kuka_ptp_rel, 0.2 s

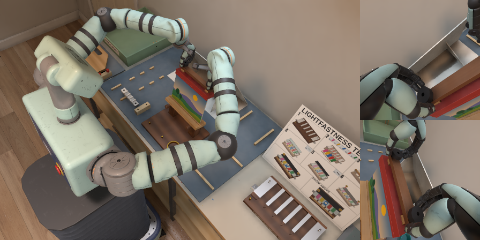R joints 89 45 -54 83 116 -97 51, 550 -74 324, -22 -2 -98, 79 59 -19, 35, tips 12 15 105, 18 63 105, 3 63 105. L joints 104 43 -75 84 116 -111 111, 550 77 323, -22 0 -97, -95 -23 22, 35, tips 13 -16 104, 18 -63 105, 3 -63 105. Torso joints 273. Base. Camera -46 -626 1192, 37 45 -81, 78 -62 1

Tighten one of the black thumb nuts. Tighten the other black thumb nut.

R: PTP_REL {A1 -2.63, A2 -4.24, A3 6.41, A4 -10.31, A5 12.55, A6 -5.72, A7 -27.25}
R: GRIP(35.0)
L: PTP_REL {A1 8.30, A2 -6.99, A3 -12.58, A4 -9.45, A5 13.51, A6 -9.22, A7 23.57}
L: GRIP(35.4)
